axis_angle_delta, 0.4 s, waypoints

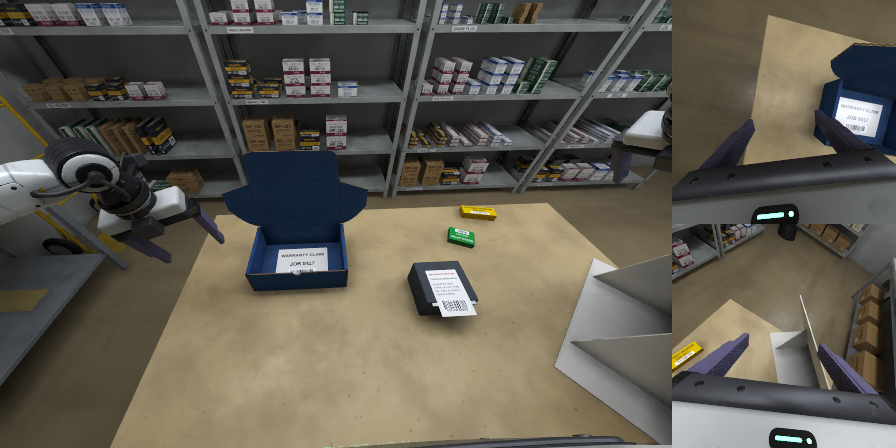R 446 -636 312, 11 -69 -71, -92 -35 20, 128. L 501 313 140, 22 -5 -98, 32 -94 12, 112. Base. Camera 151 -5 558, 70 -4 -72, -6 -100 0

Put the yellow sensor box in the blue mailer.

right position: 5.7 4.6 -1.8; rotation: 0.48 -0.51 -0.72 33.0
left position: 0.0 -0.1 0.0; rotation: -0.96 0.02 -0.29 0.1
base: -0.1 0.0 0.0
